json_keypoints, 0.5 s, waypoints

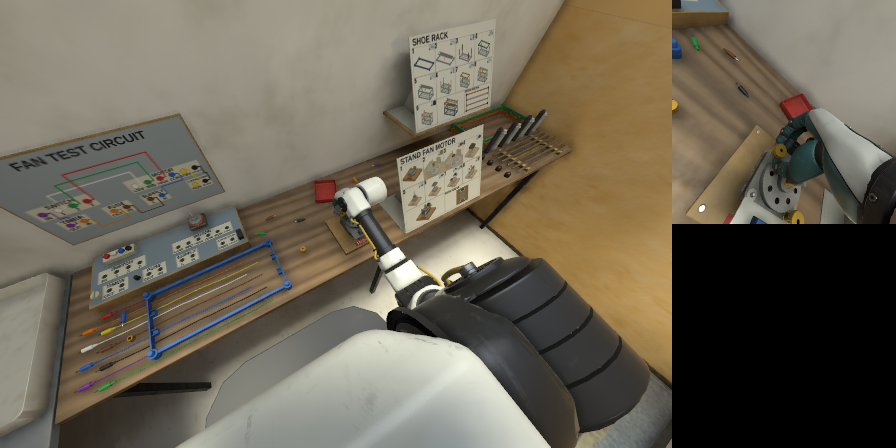R 488 -309 892, -1 0 -100, 99 11 -1, 23, tips 15 28 124, 23 66 125, 6 66 125, -10 40 63, -21 40 56. Base. Head -29 55. Camera 54 -37 1553, 50 -28 -82, -49 -87 0
{"arm": {"points": [489.1, -308.6, 1012.0, 466.9, -311.2, 892.2, 509.5, -306.4, 891.8], "thumb": [14.9, 28.0, 123.9], "index": [23.4, 65.9, 125.3], "middle": [6.3, 65.8, 124.8], "ring": [-9.9, 40.2, 62.7], "little": [-21.3, 39.7, 56.4]}, "base": [0.0, 0.0, 0.000], "head": [-0.507, 0.958]}

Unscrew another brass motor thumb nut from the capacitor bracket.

{"arm": {"points": [488.7, -308.0, 1011.7, 479.8, -314.3, 891.8, 496.1, -302.7, 891.6], "thumb": [16.8, 48.8, 118.0], "index": [22.6, 53.0, 122.6], "middle": [6.3, 55.3, 121.9], "ring": [-9.9, 40.0, 63.5], "little": [-21.1, 39.8, 56.6]}, "base": [-0.2, 0.1, 0.000]}
